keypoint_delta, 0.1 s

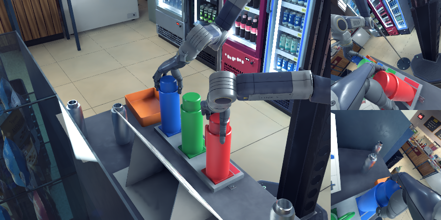R -21 639 1100, 0 100 0, -92 0 40, 69, tips 15 7 125, 21 90 126, 4 91 125, -12 86 122, -27 88 109. L 130 635 841, 0 100 0, 1 0 -100, 96, tips 15 12 123, 21 -106 124, 4 -106 125, -13 -107 122, -28 -104 102. Base. Camera 844, -3 55 83, 100 6 0

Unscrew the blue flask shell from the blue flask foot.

R500500500485501507514500495t504553484i499468496m501482498r500496500l500499500 L500500500458501509543500493 B500500500
